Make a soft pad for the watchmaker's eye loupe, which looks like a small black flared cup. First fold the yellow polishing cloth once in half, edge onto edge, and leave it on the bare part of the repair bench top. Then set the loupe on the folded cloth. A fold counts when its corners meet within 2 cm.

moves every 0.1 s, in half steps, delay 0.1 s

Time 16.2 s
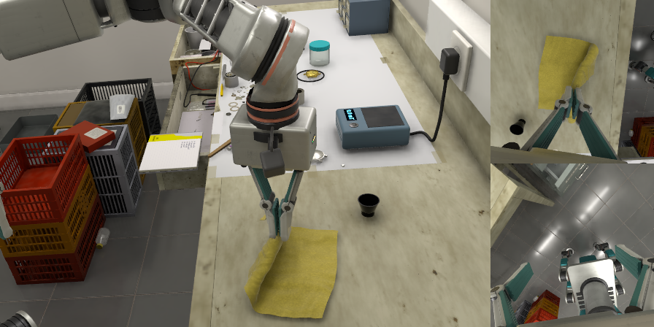C533 R412590350500600500439500421144e351526292 L503621394500600500404500528001e459552467

L555548484
L546552487
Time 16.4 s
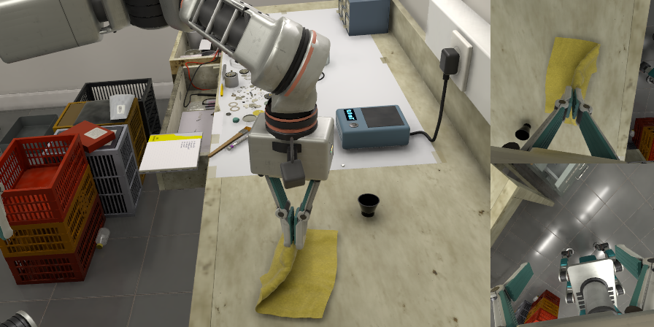C533 R412591350500600500439500421144e351526292 L509625393499600501404499528001e460553463

L532548491
L520540495
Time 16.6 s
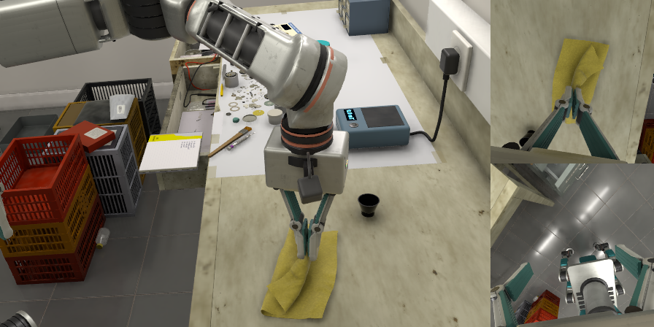C533 R412591350500600500439500421144e351526292 L512629392499600501404499528001e461556458

L510524497
hold
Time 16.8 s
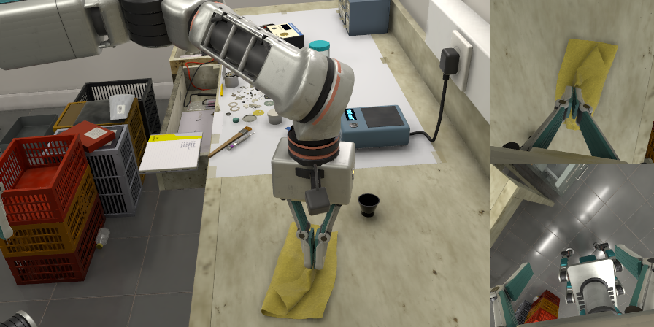C533 R412590350500600500439500421144e351526292 L514633392500600501404500528001e461559456

hold
hold
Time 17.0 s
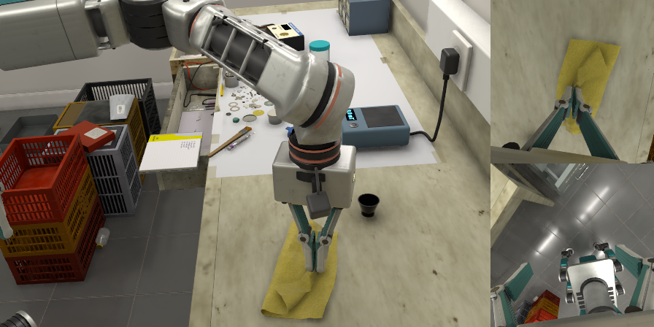C533 R412590350500600500439500421144e351526292 L514633391500600500404500528001e461559456

hold
hold
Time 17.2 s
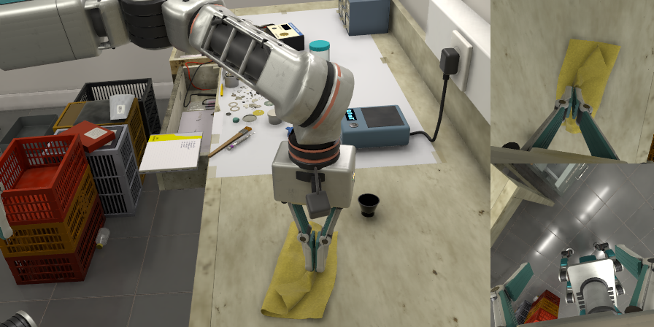C533 R412590350500600500439500421144e351526292 L514633391500600500404500528001e461559456

hold
hold
